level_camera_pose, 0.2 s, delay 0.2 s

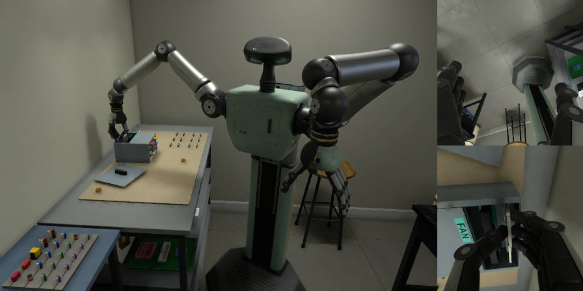R -535 567 1469, -8 99 11, -100 -8 -1, 1, tips 0 -11 145, 23 8 147, 0 8 146, -23 7 147. L 245 387 610, 0 100 0, -83 0 55, 126, tips 0 76 145, 23 -74 147, 0 -74 147, -23 -74 147. Base. Camera 718, 1 39 92, 100 -2 0
R366642617492599511400492499001t500500500i500500500m500500500r500500500 L561597403500600500417500555126t500500500i500500500m500500500r500500500 B500500500

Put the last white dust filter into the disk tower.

R368644619485599502401485500000t500507497i500497499m500498499r500495498
